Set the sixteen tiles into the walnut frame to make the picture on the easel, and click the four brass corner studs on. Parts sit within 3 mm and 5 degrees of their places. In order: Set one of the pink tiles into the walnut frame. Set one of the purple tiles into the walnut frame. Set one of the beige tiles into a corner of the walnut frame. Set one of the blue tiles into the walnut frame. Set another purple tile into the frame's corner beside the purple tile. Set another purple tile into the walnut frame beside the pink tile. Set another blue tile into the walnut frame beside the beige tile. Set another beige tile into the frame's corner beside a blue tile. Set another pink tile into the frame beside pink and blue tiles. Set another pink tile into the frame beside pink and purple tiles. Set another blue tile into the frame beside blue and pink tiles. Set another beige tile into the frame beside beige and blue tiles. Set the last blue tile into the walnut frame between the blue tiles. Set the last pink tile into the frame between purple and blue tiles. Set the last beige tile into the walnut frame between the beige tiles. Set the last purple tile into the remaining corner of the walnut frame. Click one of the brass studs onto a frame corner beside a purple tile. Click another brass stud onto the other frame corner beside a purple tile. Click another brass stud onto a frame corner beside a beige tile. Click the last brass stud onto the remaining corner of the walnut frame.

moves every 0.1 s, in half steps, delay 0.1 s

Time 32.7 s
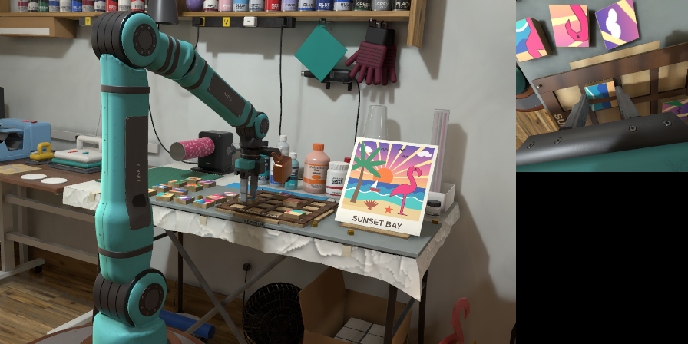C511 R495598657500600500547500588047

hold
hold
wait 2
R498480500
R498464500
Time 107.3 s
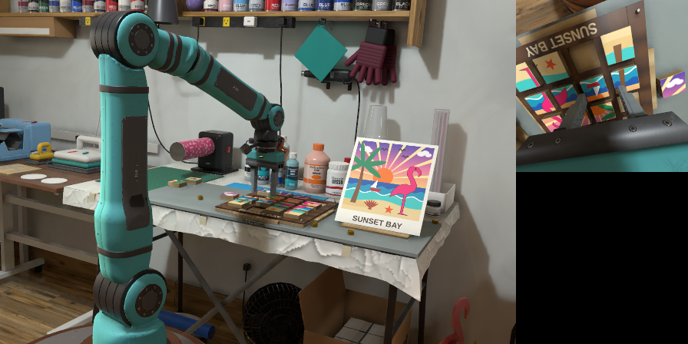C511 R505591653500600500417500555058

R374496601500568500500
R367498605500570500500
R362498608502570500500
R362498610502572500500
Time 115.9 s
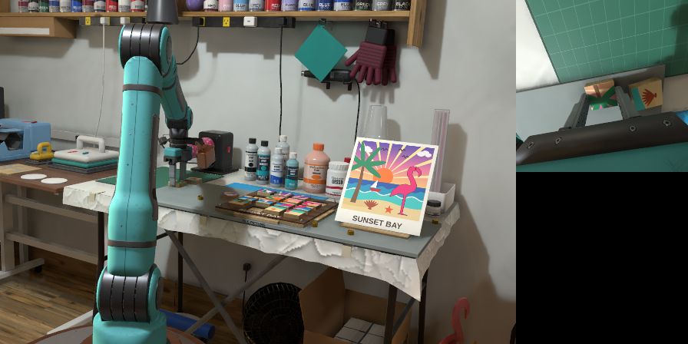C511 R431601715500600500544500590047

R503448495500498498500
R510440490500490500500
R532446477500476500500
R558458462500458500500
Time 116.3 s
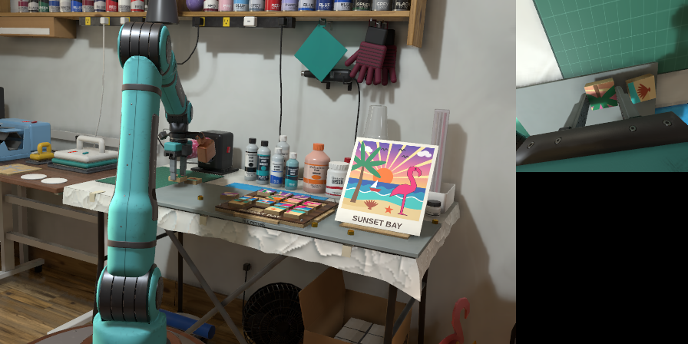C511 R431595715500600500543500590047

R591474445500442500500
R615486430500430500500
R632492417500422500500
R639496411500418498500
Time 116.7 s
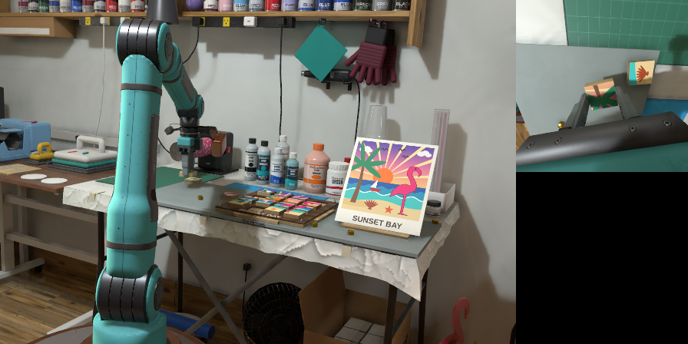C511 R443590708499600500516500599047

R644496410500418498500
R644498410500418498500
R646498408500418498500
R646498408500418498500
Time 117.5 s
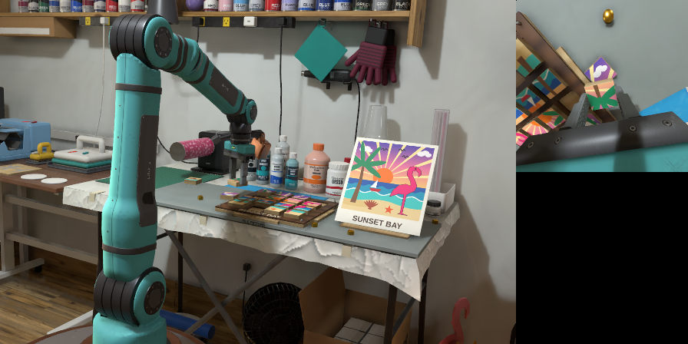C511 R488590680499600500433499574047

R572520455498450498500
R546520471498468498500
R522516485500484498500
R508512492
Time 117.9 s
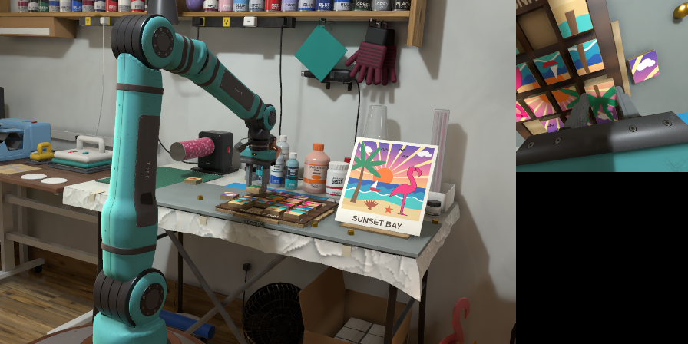C511 R501593671499600500413500550047

hold
hold
R500500500
hold
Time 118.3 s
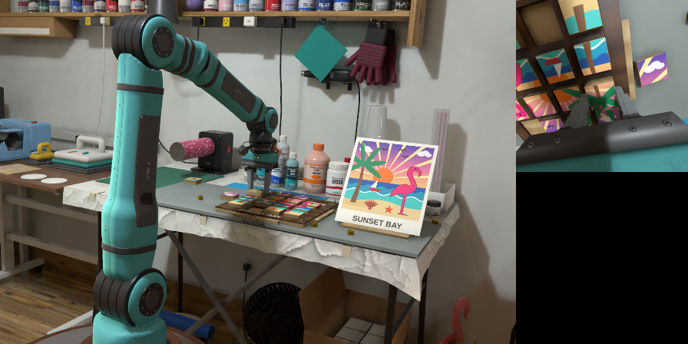C511 R503595670500600500412500547047

hold
hold
R498504498
R498510498
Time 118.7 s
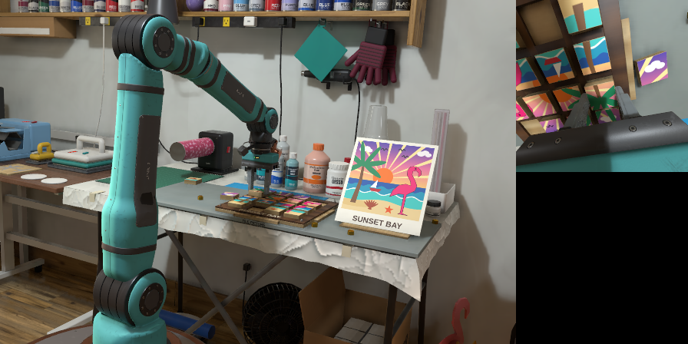C511 R503595671500600500412500547047

R498518498
R498518498
R500514498
R500508500500500500510
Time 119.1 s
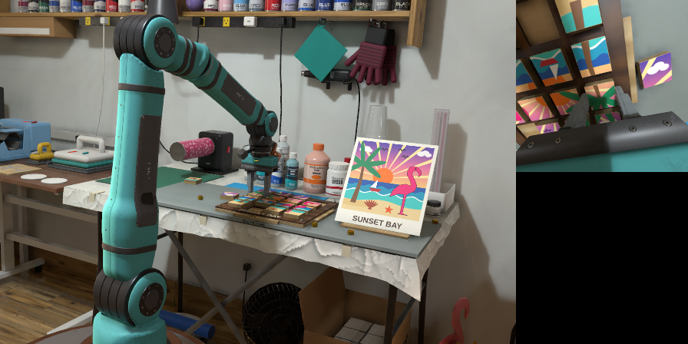C511 R503598670500600500412500547047

R500504500500500500505
hold
hold
hold
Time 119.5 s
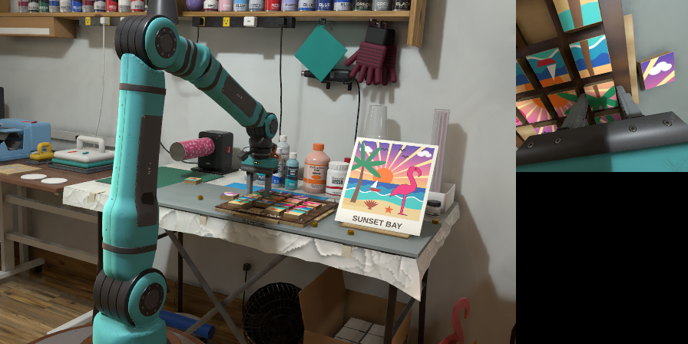C511 R503599671500600500412500547052

hold
R498478498
R498462498
R496448501500502500500
R488450508500508500506
R472462524500524500500
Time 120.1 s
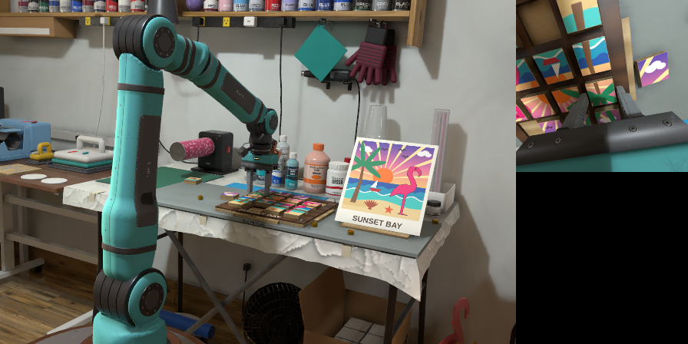C511 R502595671500600500412500547052

R450476546500540500500
R426486571500556500500
R403494591500566500500
R390496606502572500500
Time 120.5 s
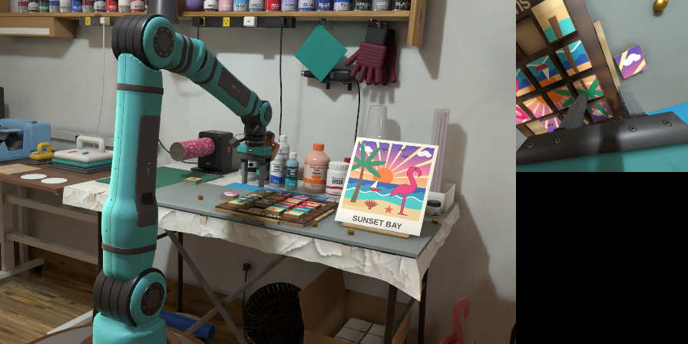C511 R496590677500600500422500562058

R380496612502576500500
R378498614502578500500
R377498616502578500500
R377498616502578500500
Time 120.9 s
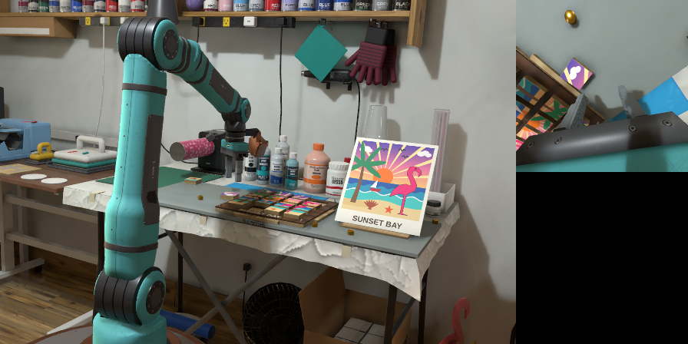C511 R479590695501600500453500588058

R377498616502578502500
R380500614500578502500
R382502611500576502500
R396512597500570502500
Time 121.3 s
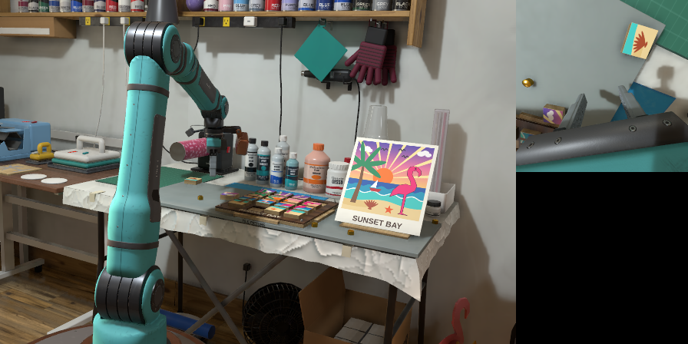C511 R460590713501600500494500600058

R414518581502562500500
R440522554502546500500
R464520533502530500500
R482516514
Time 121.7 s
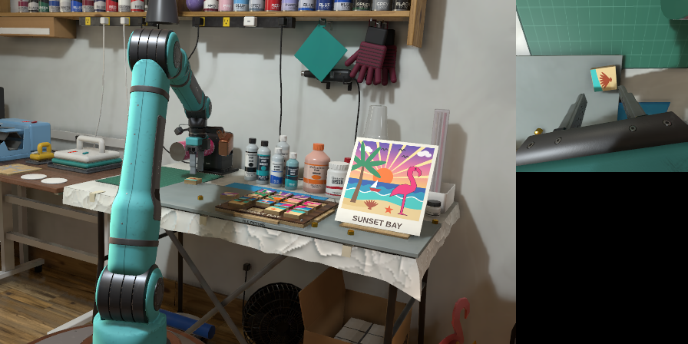C511 R445593728501600500529500596058

R493510505
hold
hold
hold
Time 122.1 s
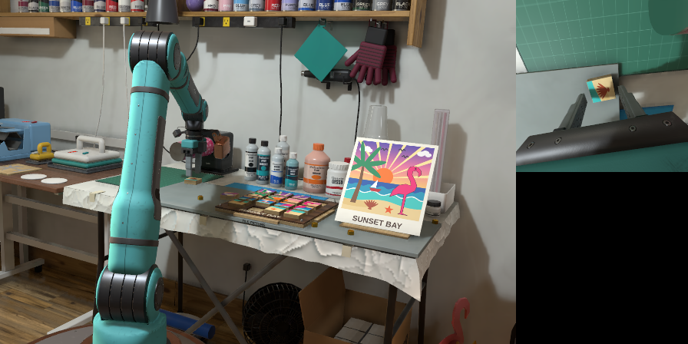C511 R443595730500600500535500594058

hold
R500510498
R498522498
R498530498
R498528500
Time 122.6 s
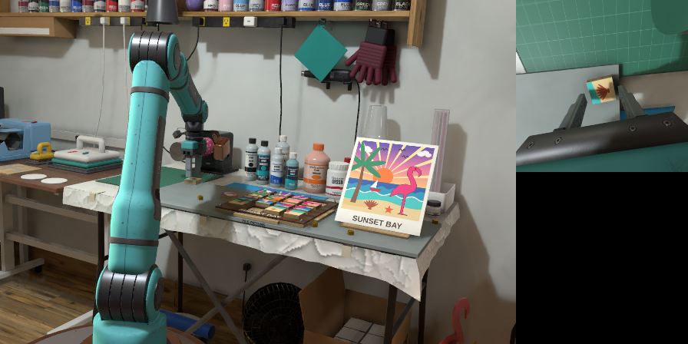C511 R443597730500600500535500594058

R500520498
R500510498500500500480
hold
hold
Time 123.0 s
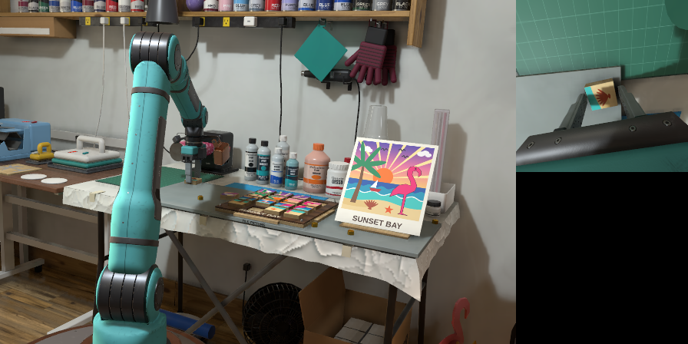C511 R443601730500600500535500594047

hold
R500496498
R500482498
R500464498500498500500
R501446494500494500500
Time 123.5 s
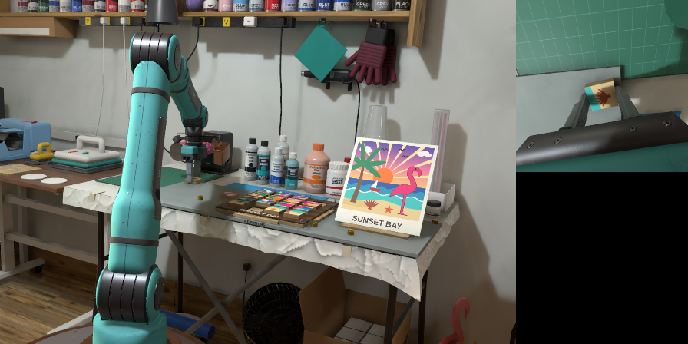C511 R443600730500600500535500594047

R507440485500484500500
R521448464500462500500
R536458441500438500500
R555472410502412500500
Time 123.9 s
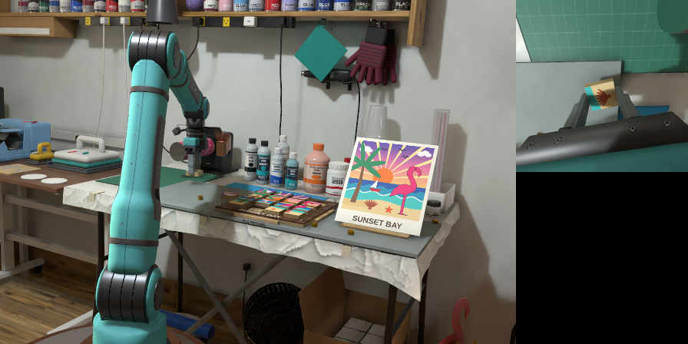C511 R445592727500600500524500597047

R571486385500394500500
R581492369500384500500
R587496360500378500500
R590496357500376498500
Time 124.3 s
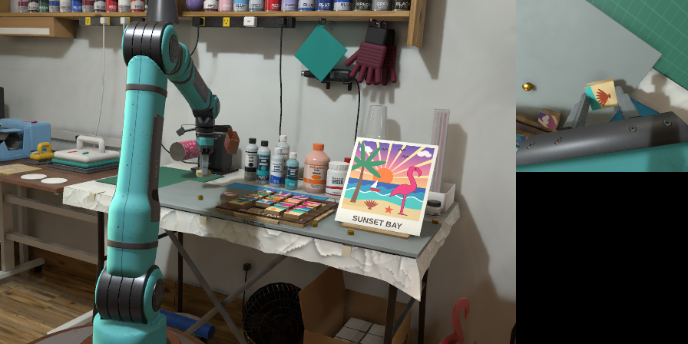C511 R456590710500600500467500595047

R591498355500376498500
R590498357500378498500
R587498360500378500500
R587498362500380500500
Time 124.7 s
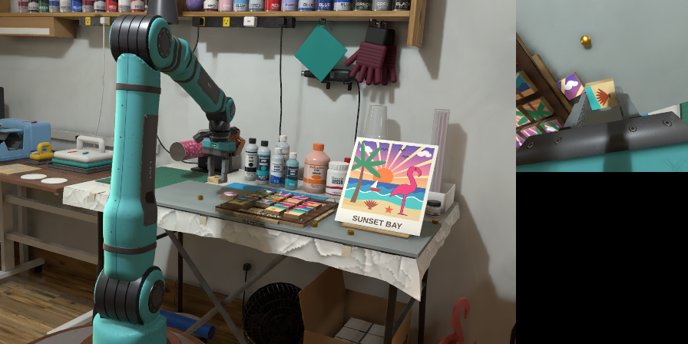C511 R470590687500600501415500553047

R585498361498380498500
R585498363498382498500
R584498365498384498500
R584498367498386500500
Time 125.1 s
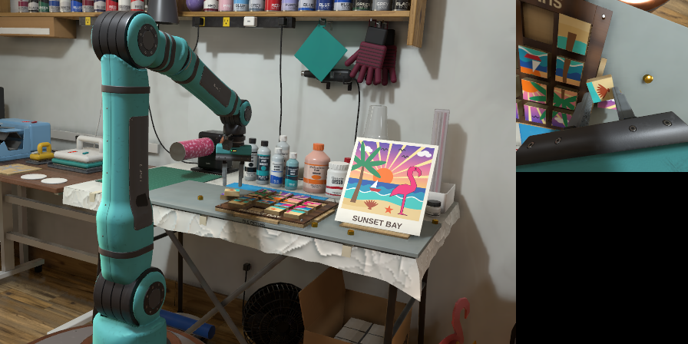C511 R483590665500600501400500490038

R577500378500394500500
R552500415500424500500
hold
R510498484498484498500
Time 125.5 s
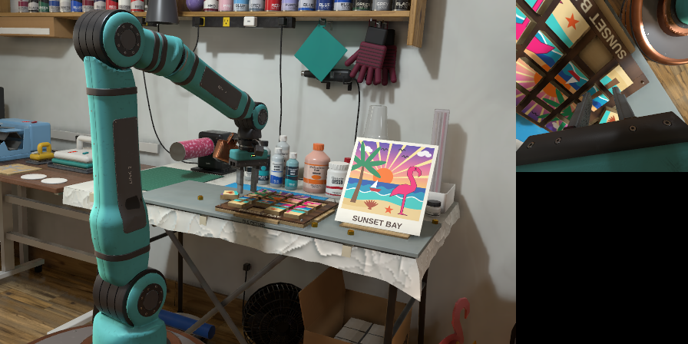C511 R494590648499600501419500441038

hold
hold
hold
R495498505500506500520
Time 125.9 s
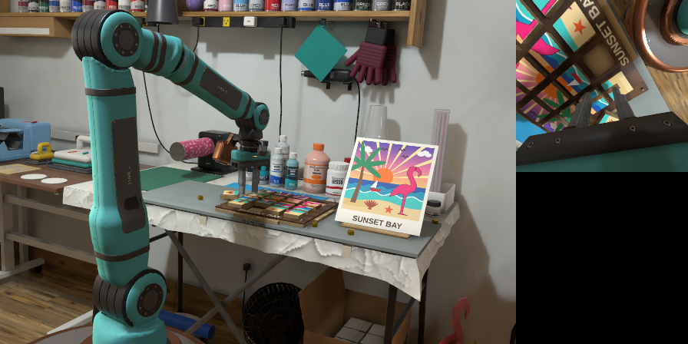C511 R495590647500600500421500438038

R486498515500518500500
R468498540502544502500
R450498565502570502500
R436498582502588502500
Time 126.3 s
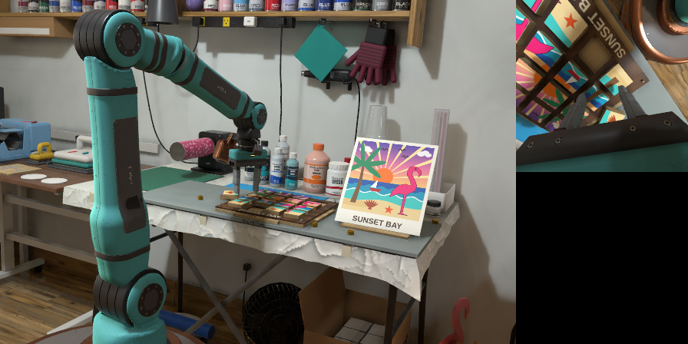C511 R492590650500600501414500449058

R433498587502594502500
R445500570502576500500
R461502546502554500500
R478504524
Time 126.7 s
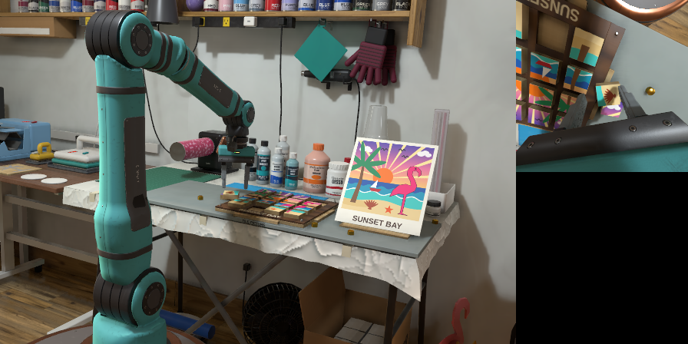C511 R483590663500600501400500494058

R490502510
hold
R498500500
hold
hold
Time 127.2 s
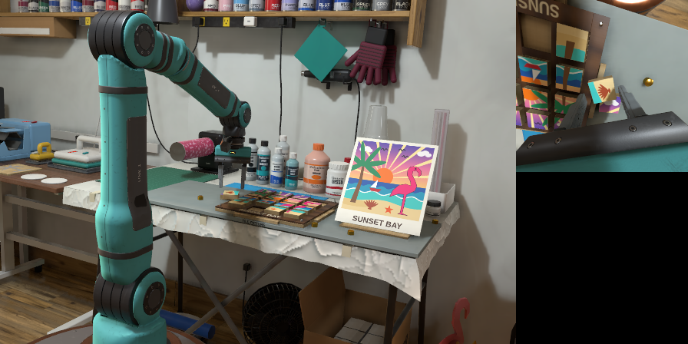C511 R481591666499600501400499502058

hold
R500502500500502498500
R497508503503504495500
R497516503
R498522502
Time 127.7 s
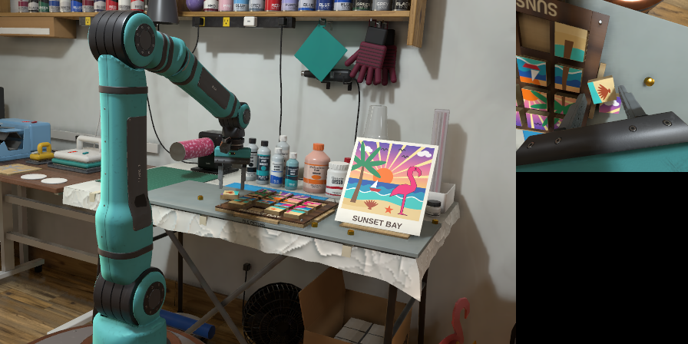C511 R481592666501600502400501503058

R500524500
R500522498
R500516500
R498510498500500500480
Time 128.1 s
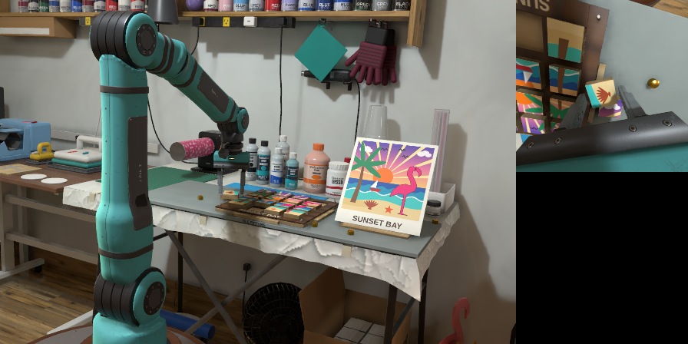C511 R481596666502600503400502504058

hold
hold
hold
R500498498
R500484498
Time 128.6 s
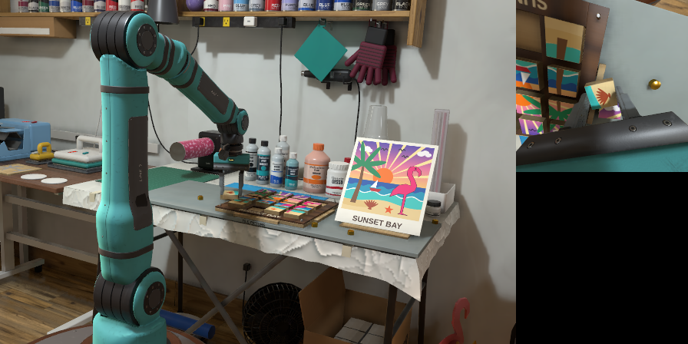C511 R481597666502600503400502504047

R500466498
R501456494500496500500
R505456487500488500500
R517470471500466500500
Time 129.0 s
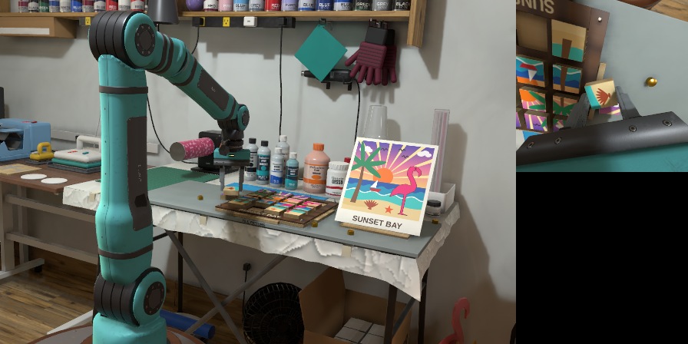C511 R481592666502600503400502503047

R532482452498444500500
R549492427498422500500
R565496406496408501500
R572500393496400499500
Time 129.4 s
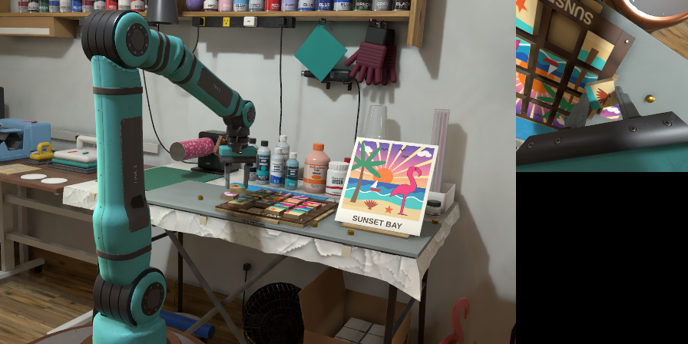C511 R487590658501600503404501472047

R574502390496396499500
R566510400496402499500
R556516416496414499500
R540522441496436499500
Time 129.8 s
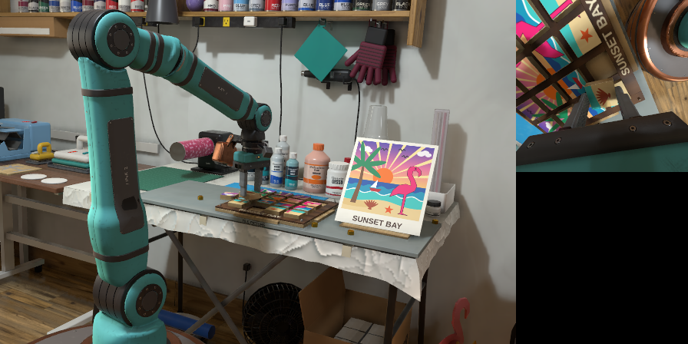C511 R497591642499600502433501426047

R525522463497458497500
R513518480
R504512491
hold
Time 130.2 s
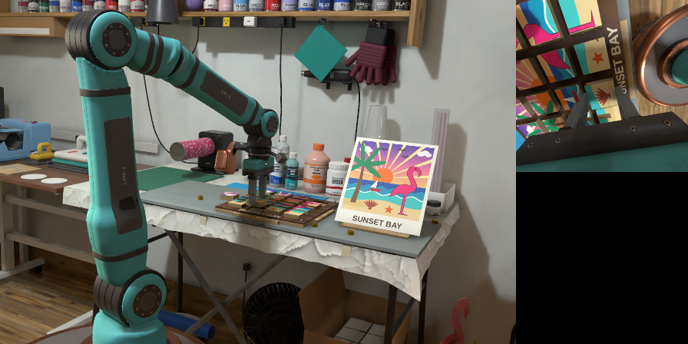C511 R502594636500600500452500412047

hold
R498500500
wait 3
R498504500
R498510500502500500500
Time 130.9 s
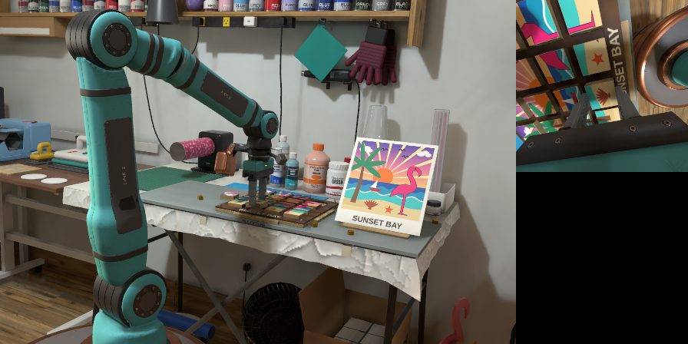C511 R502595636500600500453500412047

R498516500
R498518500
R498514500
R500510500500500500510
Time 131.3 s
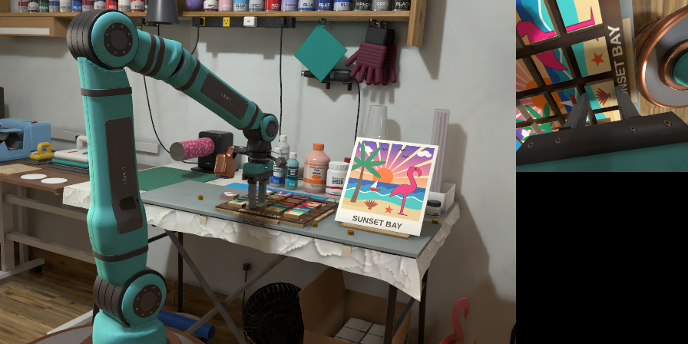C511 R502597636500600500453500412047

R500504500500500500505
hold
hold
hold
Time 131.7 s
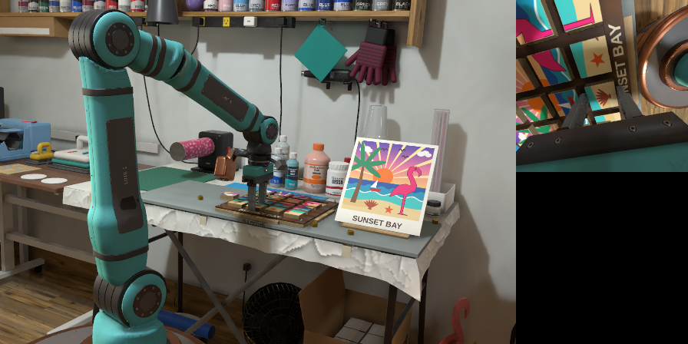C511 R502599636500600500453500412052

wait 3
R498480498
R498462498
R498450500500504500500
R495450503500514500506
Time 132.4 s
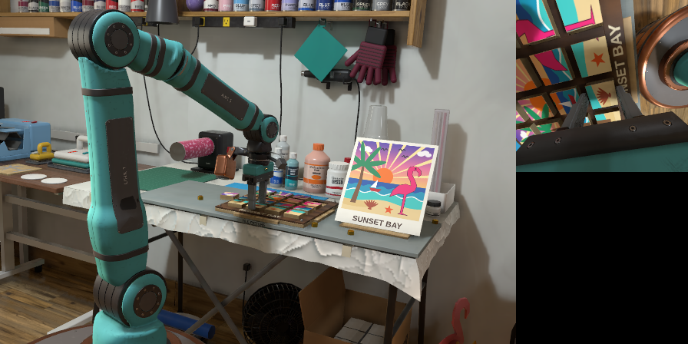C511 R502597636500600500453500412052

R491464514498538498500
R484476525497564497500
R477488540495588497500
R472494549495606497500
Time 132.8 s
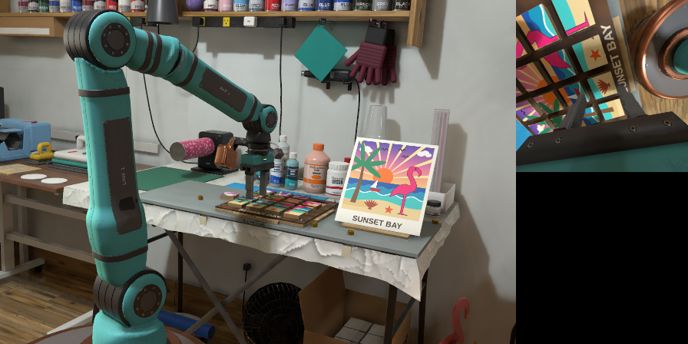C511 R501591638501600500439500421058

R467496556493618496500
R464498559493622496500
R463498561492624498500
R463498561492624498500
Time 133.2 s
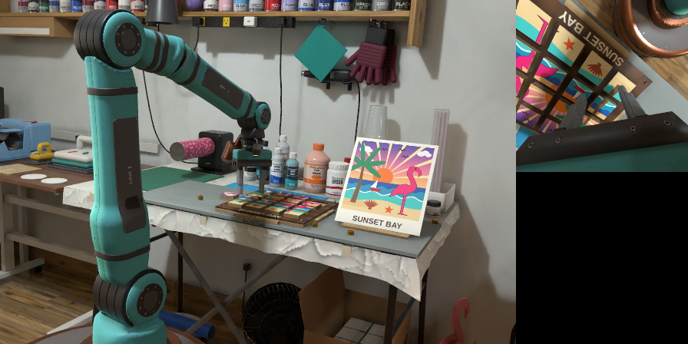C511 R496590646501600495405499470058

R463498563492626500500
R463498563491626502500
R463498563493626505500
R463498561493624505500
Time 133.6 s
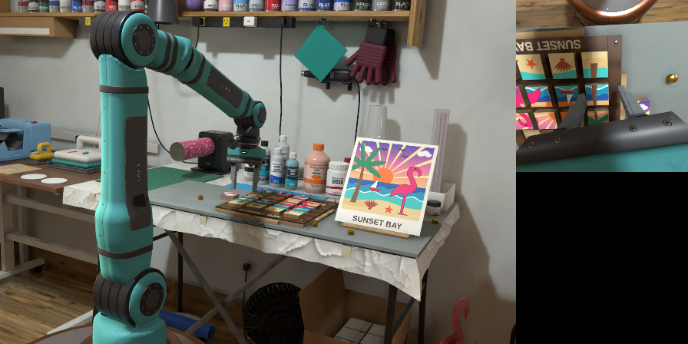C511 R490590656496599491407500538058

R463498561494624507500
R463498561496624507500
R465500562498624510500
R466500560498622508500
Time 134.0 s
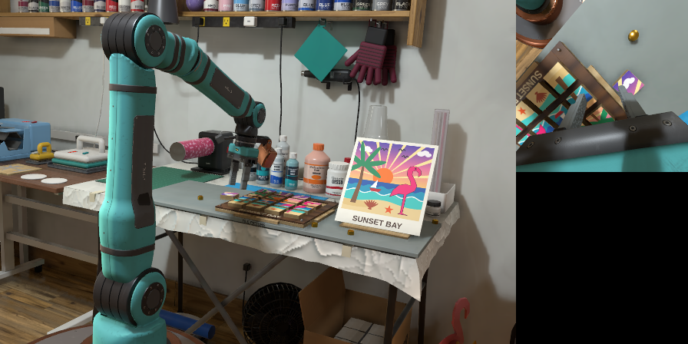C511 R485590667487599493452500588058

R470508551498614508500
R476516542500602508500
R483520529501574506500
R490520518501548504500
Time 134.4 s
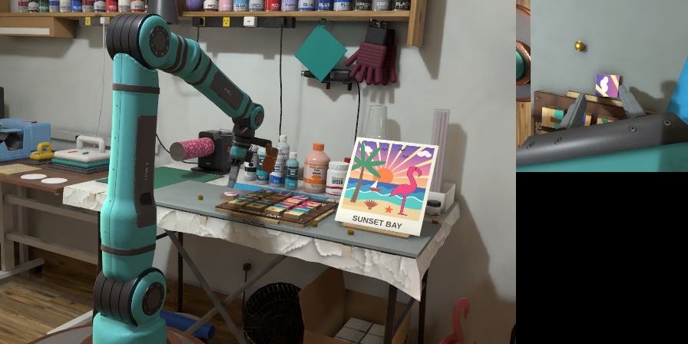C511 R480591676481598503514500599058

R494516509502524502500
R496512501
hold
hold
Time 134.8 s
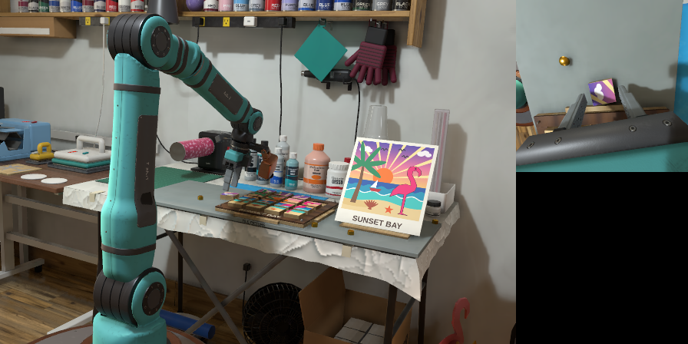C511 R479595678480598507535500594058

hold
R500498498
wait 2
R500510498
R501522496
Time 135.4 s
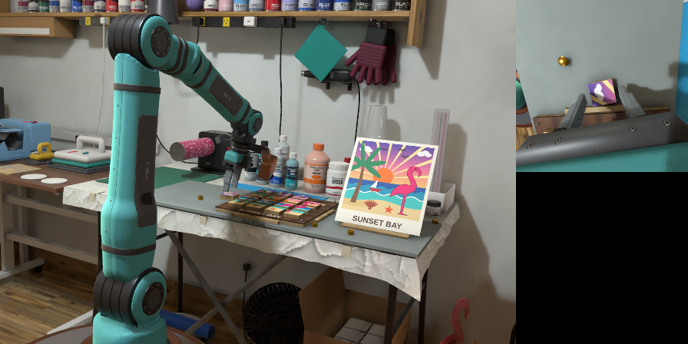C511 R479595678480598507535500594058

R501530496
R500528498
R500520498
R500510498500500500480
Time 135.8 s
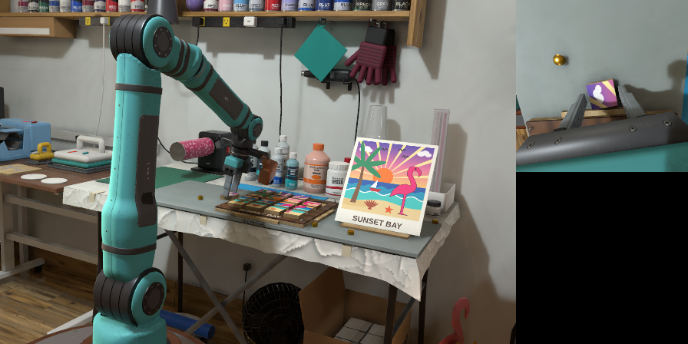C511 R479600678480598507535500594058

R498504498
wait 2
R500496498
R500482498
R500464498
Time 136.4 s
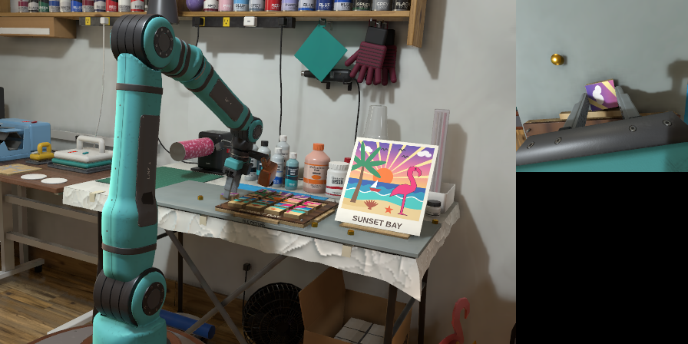C511 R479601678480598507535500594047

R503448497500494500500
R509442496500486498500
R524448493500462500500
R543458489500438500500
